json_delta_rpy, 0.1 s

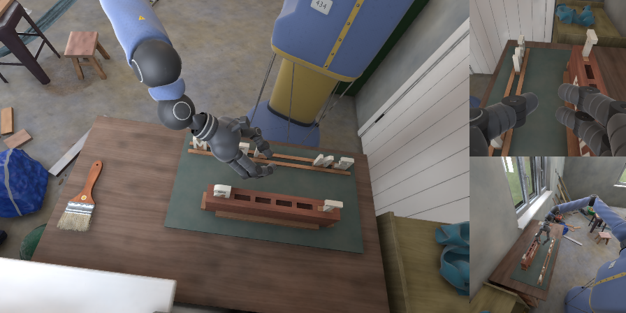R 700 7 168, -27 78 -57, 94 34 2, 22, tips 0 -23 176, 15 21 178, -15 21 178. Base. Camera 1011 17 736, -44 -14 -89, -45 89 8

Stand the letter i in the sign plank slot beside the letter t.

{"arm": {"position": {"x": -5.2, "y": -24.1, "z": -9.0}}}
